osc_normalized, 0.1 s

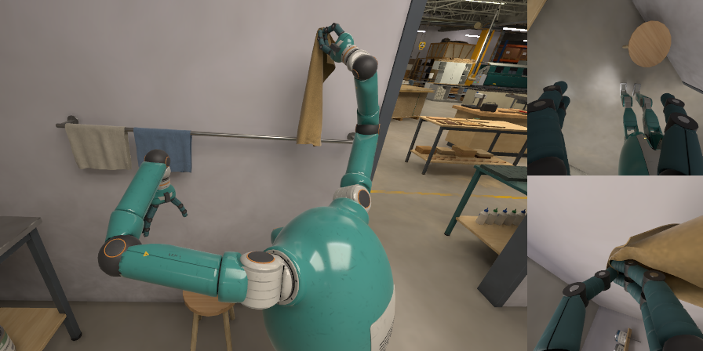R 315 -340 1729, 86 -28 42, 41 -8 -91, 0, tips 0 -4 145, 12 3 147, -12 3 147. L 482 242 1094, 0 0 -100, 0 -100 0, 126, tips 0 75 145, 12 -74 147, -12 -74 147. Camera -220 548 1651, 59 -68 -45, -73 -68 7

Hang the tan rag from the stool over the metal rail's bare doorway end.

[0.083, -0.122, 0.031, -0.025, -0.030, -0.001, 1.00, 0.000, 0.000, 0.000, 0.000, 0.000, 0.000, 0.000, 0.000, 0.000, 0.000, 0.000, 0.000, 0.000, 0.000, 0.000, -1.00, 0.000, 0.000, 0.000, 0.000, 0.000, 0.000, 0.000, 0.000, 0.000]
